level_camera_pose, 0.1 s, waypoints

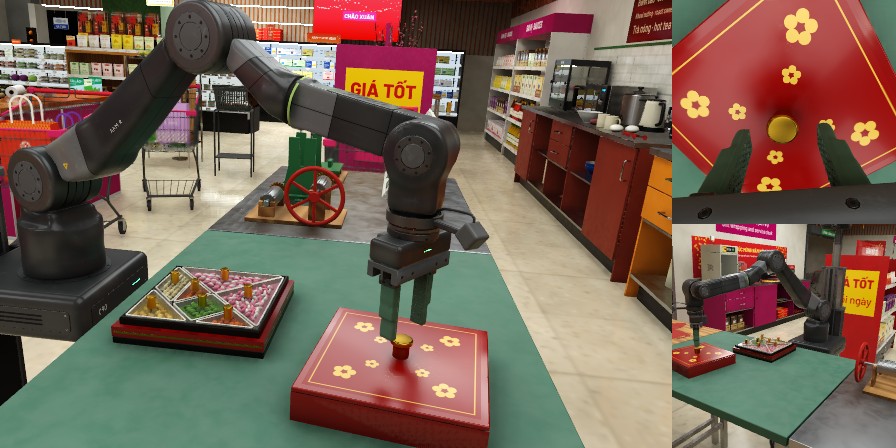R 106 320 624, 0 100 0, -70 0 -71, 54. Base. Camera 1238, 2 29 96, 100 -5 0
R526580406500600500430500429054 B500500500

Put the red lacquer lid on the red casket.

R526584407500600500430500428054
